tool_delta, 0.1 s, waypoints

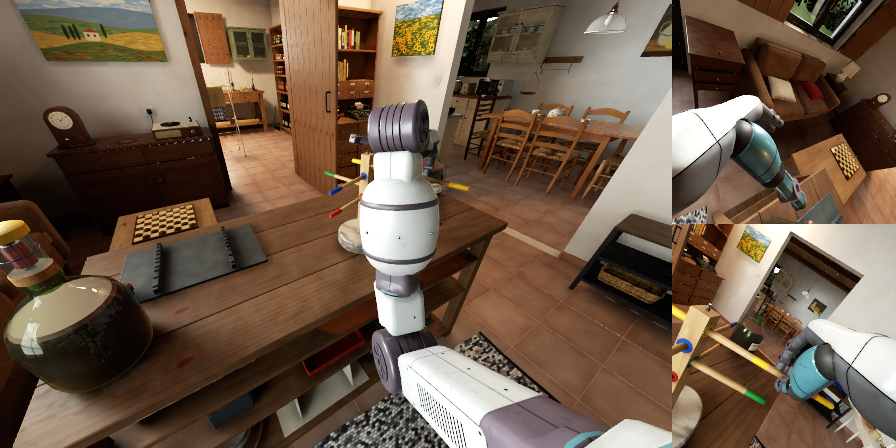R 219 236 596, 30 90 33, 55 -44 70, 7, tips 22 44 153, 34 72 154, 9 71 155. L -692 165 110, -2 51 86, 93 -31 21, 119, tips 21 14 152, 30 -130 154, 6 -130 154. Base. Camera 524, 0 55 84, 100 0 0

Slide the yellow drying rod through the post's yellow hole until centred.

R532500499500500501493t501513495i499493498m499493497 L501501500500500500500i500500500m500500500 B500501500
